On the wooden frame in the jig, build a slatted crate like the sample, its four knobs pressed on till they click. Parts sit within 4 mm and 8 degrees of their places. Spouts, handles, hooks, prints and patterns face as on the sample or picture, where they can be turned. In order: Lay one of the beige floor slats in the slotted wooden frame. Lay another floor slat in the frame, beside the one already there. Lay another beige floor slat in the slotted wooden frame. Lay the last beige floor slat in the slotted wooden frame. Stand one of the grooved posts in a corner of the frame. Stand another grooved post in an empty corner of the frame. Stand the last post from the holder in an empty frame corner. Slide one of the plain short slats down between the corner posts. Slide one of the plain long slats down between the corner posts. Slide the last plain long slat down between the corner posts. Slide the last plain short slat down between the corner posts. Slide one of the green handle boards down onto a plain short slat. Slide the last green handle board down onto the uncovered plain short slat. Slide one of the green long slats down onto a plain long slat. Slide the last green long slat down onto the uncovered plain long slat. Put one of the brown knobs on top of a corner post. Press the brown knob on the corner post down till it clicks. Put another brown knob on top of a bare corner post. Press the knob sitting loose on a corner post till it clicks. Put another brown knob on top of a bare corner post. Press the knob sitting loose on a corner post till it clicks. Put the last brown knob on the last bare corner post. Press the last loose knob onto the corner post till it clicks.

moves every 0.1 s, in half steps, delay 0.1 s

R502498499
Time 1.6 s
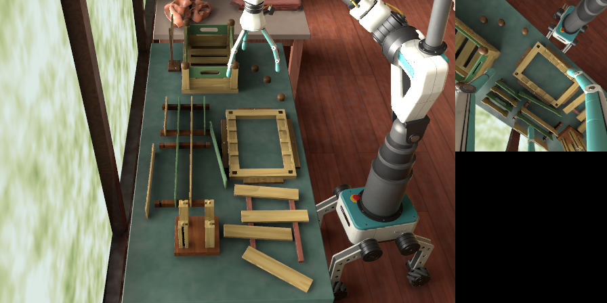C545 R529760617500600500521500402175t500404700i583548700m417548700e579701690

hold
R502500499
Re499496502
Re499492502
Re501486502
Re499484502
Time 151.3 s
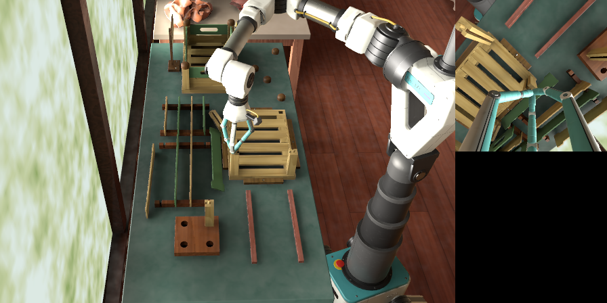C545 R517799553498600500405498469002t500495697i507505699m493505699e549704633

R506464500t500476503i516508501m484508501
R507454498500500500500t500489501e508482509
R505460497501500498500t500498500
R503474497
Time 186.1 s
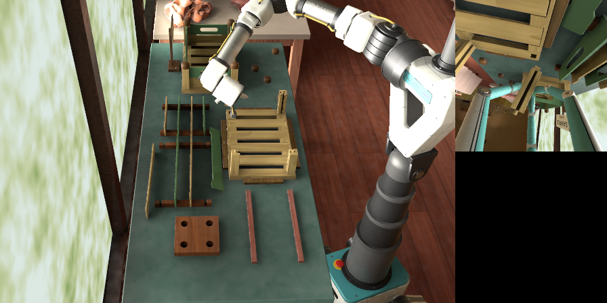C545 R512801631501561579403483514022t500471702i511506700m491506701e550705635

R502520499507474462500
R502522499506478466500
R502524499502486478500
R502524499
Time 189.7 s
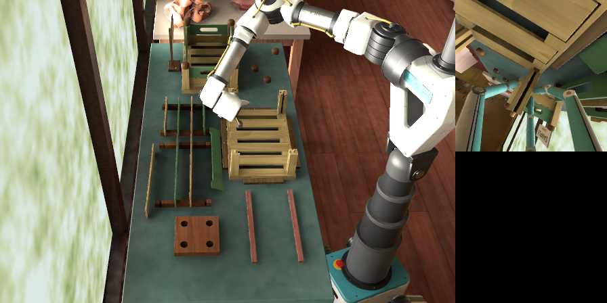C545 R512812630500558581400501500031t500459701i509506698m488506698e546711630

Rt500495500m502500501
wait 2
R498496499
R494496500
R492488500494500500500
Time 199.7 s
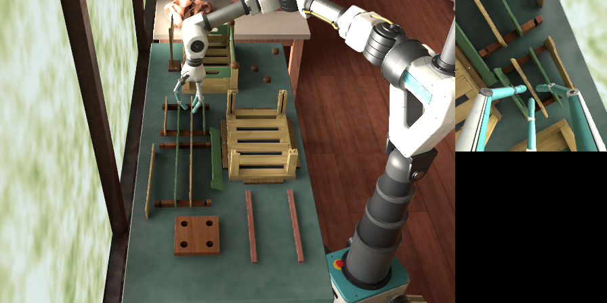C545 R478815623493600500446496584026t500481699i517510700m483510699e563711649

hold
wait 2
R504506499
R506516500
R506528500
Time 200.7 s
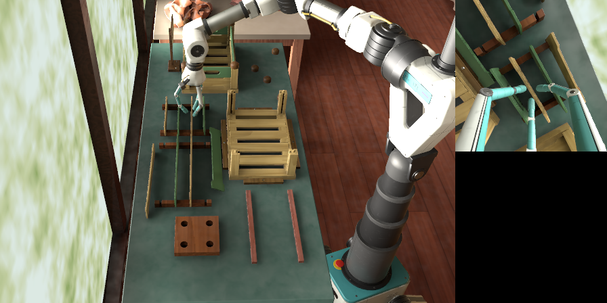C545 R478820623493600500446496584026t500481699i517510700m483510699e562712648

hold
hold
hold
Ri494496498
hold
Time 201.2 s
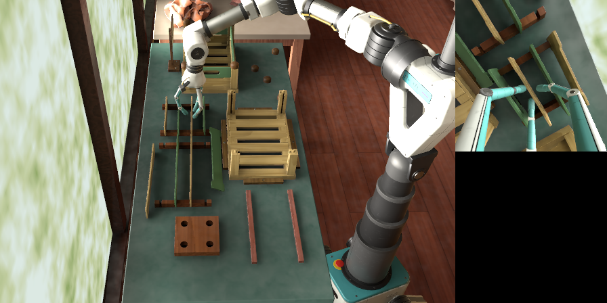C545 R478822623493600500446496584026t500481699i517510700m483510699e562713648

Ri494496498
Ri494496497
Ri494496497
Ri494497497
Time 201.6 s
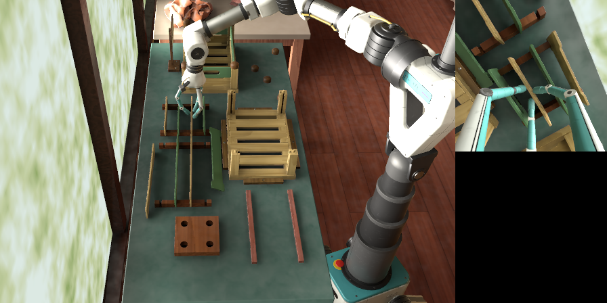C545 R478822623493600500446496584019t500481699i508504696m483510699e562713648

Ri494497497
Ri493497497
hold
Ri495498498
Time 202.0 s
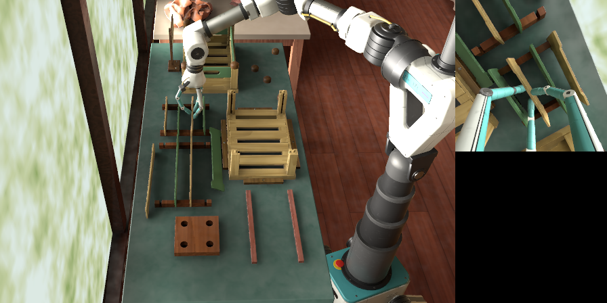C545 R478822623493600500446496584017t500480699i505502694m483510699e562713648

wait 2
R504486499t500501500
R505472497i496498498
R505452497500502500500
R509436492500504500500
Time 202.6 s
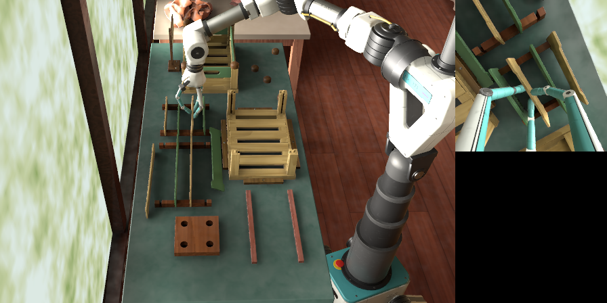C545 R478821623493600500446496584017t500480699i505502694m483510699e562712648

R521414479501512498500e516478515
R539396460501524496500e524474518
R563394435500542494500e528476519
R582402414500556494500e526482518
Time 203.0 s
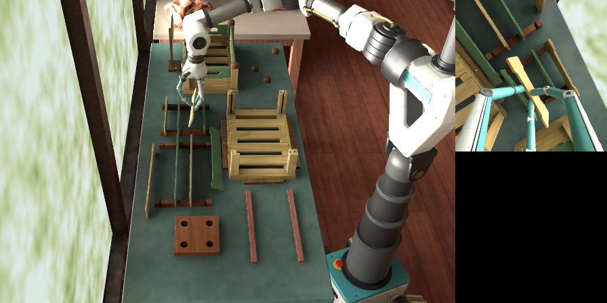C545 R480808620494600500451497587017t500481699i504502694m482510699e566709651

R597422399498568491500e521488515
R603436391498574491500e514492510
R608450388497576491500e509492505
R611460385496578493500
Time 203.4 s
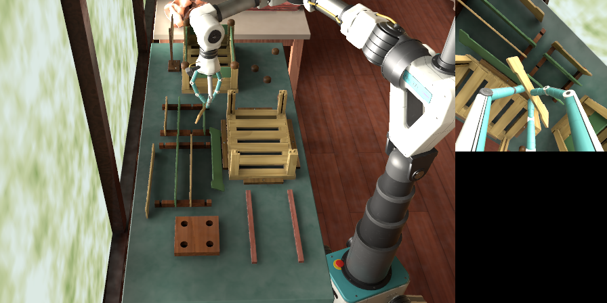C545 R497793603498600501489499599017t500481699i504502694m482510699e570706654

R612468383494578492500
R614474384494580492500
R614478384492580493500
R614482384492580493500
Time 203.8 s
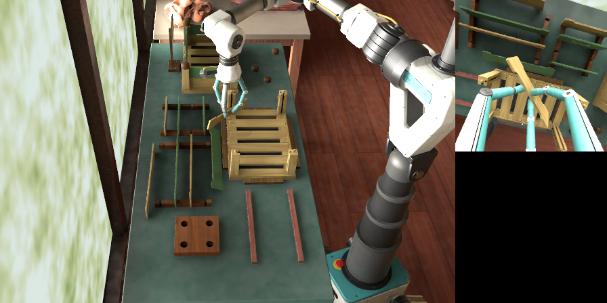C545 R513788586501600499528501596017t500481699i504502694m482510699e570705654

R613490386491578495500e485488487
R608496390491576495500
R595508405492566498500
R577518423492554498500
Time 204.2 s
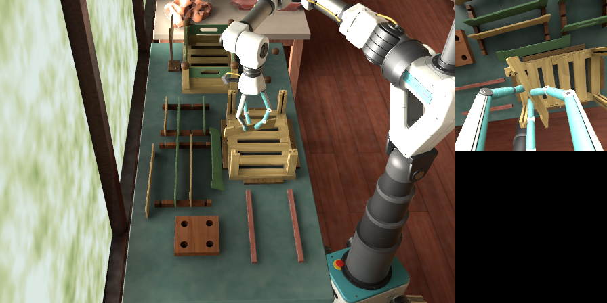C545 R532787566502600494567504574017t500481699i504502694m482510699e566703651

R553526449494536498500
R532526470497522497500
R517518486
R508508494498504499500
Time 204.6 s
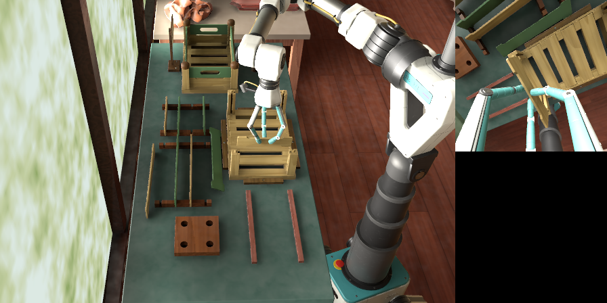C545 R542791556501600490584505554017t500481699i504502694m482510699e561702647

hold
hold
hold
hold
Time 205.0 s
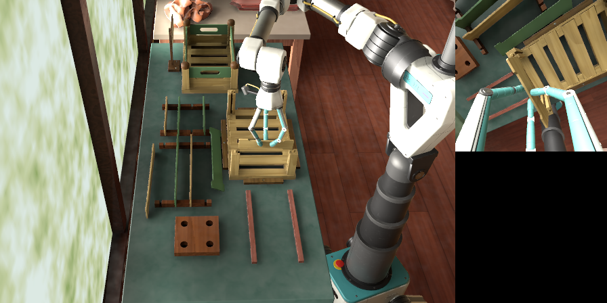C545 R543792555501599489584505553017t500481699i504502694m482510699e562703647

hold
R501500498
hold
hold
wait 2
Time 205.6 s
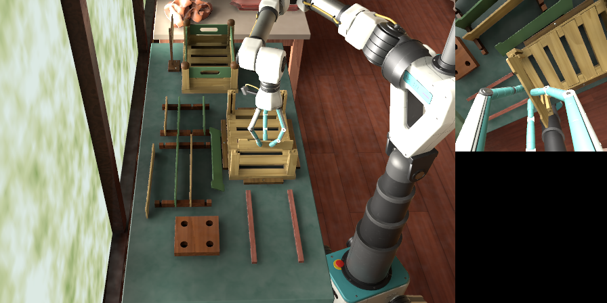C545 R542792555501599489584505553017t500481699i504502694m482510699e562703647

R504500501491498502500
R501502502481496501500
R502502507477496501500
R502502507477496499500
R501500502484498499500
